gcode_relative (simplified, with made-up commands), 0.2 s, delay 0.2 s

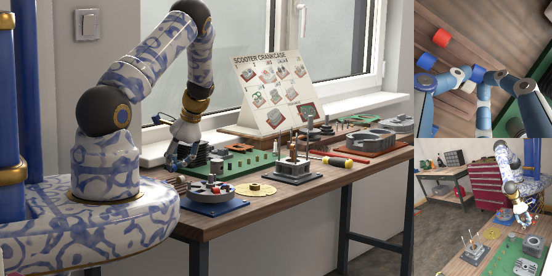R 411 446 56, -14 34 -93, 87 49 4, 12, tips 0 -24 147, 7 5 146, -7 5 146. Base. Camera -354 -1316 567, 43 88 -22, 90 -44 1

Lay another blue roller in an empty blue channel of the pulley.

G91 G1 X-3.9 Y-18.4 Z8.1 A0.8 B-3.1 C7.2 S0.0
